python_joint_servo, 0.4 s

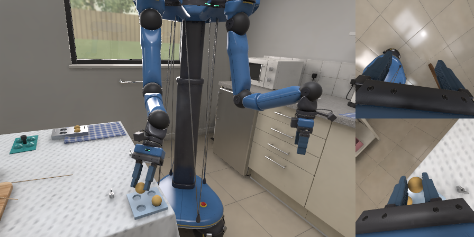R joints -15 19 74 -22 -55 -147, 681 -124 104, 66 -14 -74, -20 -98 0, 33. L joints 37 10 105 1 -111 -147, 420 468 156, 7 4 -100, 94 -35 6, 94. Torso joints 722. Base. Camera 1206 16 526, -94 -6 -34, -8 100 5
right.servo_j([-0.264, 0.324, 1.284, -0.381, -0.959, -2.565])
right.gripper.move(0.033)
left.servo_j([0.648, 0.183, 1.830, 0.018, -1.931, -2.564])
left.gripper.move(0.094)
torso.move(0.722)
base.move(0.000, 0.000, 0.000)

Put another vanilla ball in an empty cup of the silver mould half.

right.servo_j([-0.254, 0.295, 1.324, -0.389, -0.976, -2.552])
right.gripper.move(0.031)
left.servo_j([0.648, 0.182, 1.831, 0.018, -1.932, -2.564])
